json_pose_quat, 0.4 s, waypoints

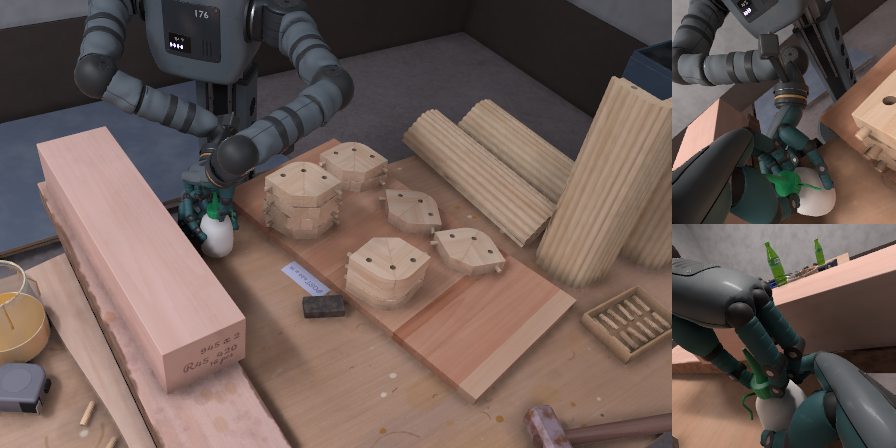R 449 171 53, 59 62 -51, 73 -69 0, 52, tips 17 12 124, 23 78 125, 7 81 125, -10 43 56, -22 41 51. L 446 170 106, 0 -1 -100, 67 74 0, 23, tips 14 -26 124, 24 -63 125, 6 -65 125, -10 -43 56, -22 -42 51. Camera 1313 502 921, -74 -9 -67, -21 97 10
{"right": {"position": [0.449, 0.171, 0.053], "rotation": [0.196, -0.799, -0.345, -0.453], "gripper": 0.052, "thumb": [0.017, 0.012, 0.124], "index": [0.023, 0.078, 0.125], "middle": [0.007, 0.081, 0.125], "ring": [-0.010, 0.043, 0.056], "little": [-0.022, 0.041, 0.051]}, "left": {"position": [0.446, 0.170, 0.106], "rotation": [0.001, 0.359, 0.934, -0.003], "gripper": 0.023, "thumb": [0.014, -0.026, 0.124], "index": [0.024, -0.063, 0.125], "middle": [0.006, -0.065, 0.125], "ring": [-0.010, -0.043, 0.056], "little": [-0.022, -0.042, 0.051]}}

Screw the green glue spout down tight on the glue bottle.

{"right": {"position": [0.448, 0.171, 0.046], "rotation": [0.197, -0.798, -0.347, -0.452], "gripper": 0.038, "thumb": [0.015, 0.046, 0.117], "index": [0.022, 0.060, 0.122], "middle": [0.007, 0.065, 0.121], "ring": [-0.011, 0.043, 0.056], "little": [-0.021, 0.041, 0.051]}, "left": {"position": [0.447, 0.170, 0.113], "rotation": [0.001, 0.357, 0.934, -0.001], "gripper": 0.025, "thumb": [0.014, -0.024, 0.124], "index": [0.024, -0.065, 0.125], "middle": [0.006, -0.066, 0.125], "ring": [-0.010, -0.044, 0.056], "little": [-0.022, -0.042, 0.050]}}
